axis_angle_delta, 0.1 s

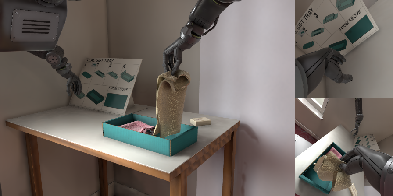R 425 -267 987, 0 0 -100, 13 99 0, 1, tips 14 39 101, 18 53 106, 5 52 106, -10 45 102, -23 46 92. L 526 317 853, -9 0 -100, -100 -4 9, 43, tips 12 -12 105, 18 -67 105, 3 -68 105, -11 -68 102, -24 -69 92. Base. Camera -332 -656 1082, 82 53 -20, 54 -84 -1

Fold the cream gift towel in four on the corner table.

right position: -0.1 -1.0 -1.8; rotation: -0.96 0.15 -0.23 0.2; gripper: 0.0; thumb: 0.5 3.4 -2.5; index: -0.2 -2.7 -1.3; middle: 0.0 -1.5 -0.7; ring: 0.0 -0.1 0.0; little: 0.0 0.0 0.0
left position: 0.0 0.0 0.0; rotation: -1.00 -0.01 0.06 0.1; gripper: 4.3; thumb: 0.0 0.0 0.0; index: 0.0 0.0 0.0; middle: 0.0 0.0 0.0; ring: 0.0 0.0 0.0; little: 0.0 0.0 0.0
base: 0.0 0.0 0.0
